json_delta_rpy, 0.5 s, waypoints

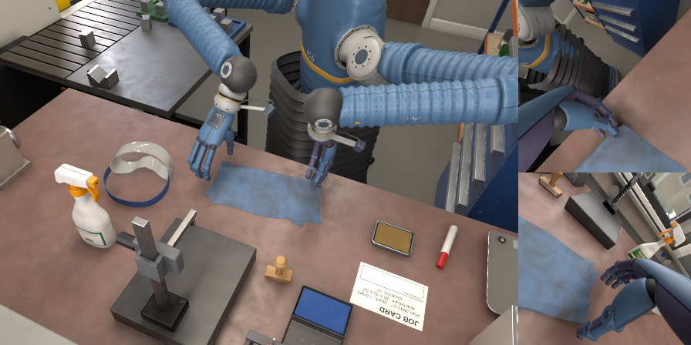R 586 394 42, 2 -7 -100, 81 58 -2, 91, tips 15 -12 143, 23 94 142, 6 93 142, -11 94 137. L 360 524 32, 25 23 -94, 70 63 34, 0, tips 15 -31 144, 22 -43 142, 7 -43 143, -10 -41 138. Camera 782 1090 769, -28 -63 -73, -93 37 4

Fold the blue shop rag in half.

{"right": {"position": {"x": -6.4, "y": -2.3, "z": 0.3}, "rotation": {"roll": 1.4, "pitch": 0.7, "yaw": 5.0}, "grip": 0.51, "thumb": {"thumb_x": 0.1, "thumb_y": 11.7, "thumb_z": 0.4}, "index": {"index_x": 0.0, "index_y": -21.6, "index_z": 0.0}, "middle": {"middle_x": 0.0, "middle_y": -21.4, "middle_z": 0.1}, "ring": {"ring_x": 0.0, "ring_y": -21.7, "ring_z": 0.0}}, "left": {"position": {"x": 0.2, "y": 0.1, "z": -0.2}, "thumb": {"thumb_x": 1.0, "thumb_y": -16.8, "thumb_z": -1.3}, "index": {"index_x": -1.6, "index_y": 6.5, "index_z": -3.2}, "middle": {"middle_x": -0.8, "middle_y": 6.0, "middle_z": -3.4}, "ring": {"ring_x": 0.0, "ring_y": 0.1, "ring_z": 0.0}}}
